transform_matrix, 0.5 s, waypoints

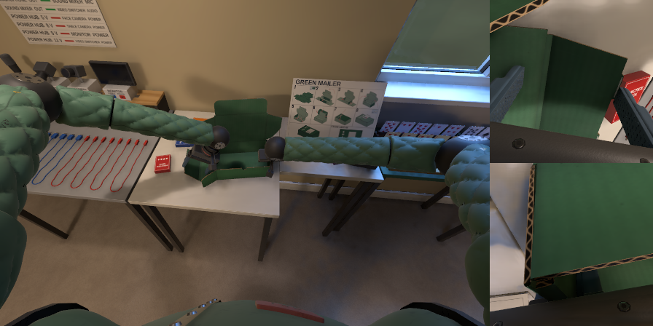R 761 -110 25, 49 3 -87, -6 100 0, 10. L 702 212 42, -3 55 -84, -4 83 55, 93. Base. Head 0 50. Camera 136 0 754, 64 0 -77, 0 -100 0
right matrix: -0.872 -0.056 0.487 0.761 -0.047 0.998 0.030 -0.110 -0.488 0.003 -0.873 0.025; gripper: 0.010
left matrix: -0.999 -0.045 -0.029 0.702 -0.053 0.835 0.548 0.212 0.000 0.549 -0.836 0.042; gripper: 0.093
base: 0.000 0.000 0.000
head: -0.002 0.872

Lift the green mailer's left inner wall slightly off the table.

right matrix: -0.865 -0.045 0.500 0.760 -0.038 0.999 0.025 -0.110 -0.501 0.002 -0.865 0.019; gripper: 0.007
left matrix: -0.999 -0.044 -0.026 0.702 -0.051 0.768 0.639 0.204 -0.008 0.639 -0.769 0.034; gripper: 0.084
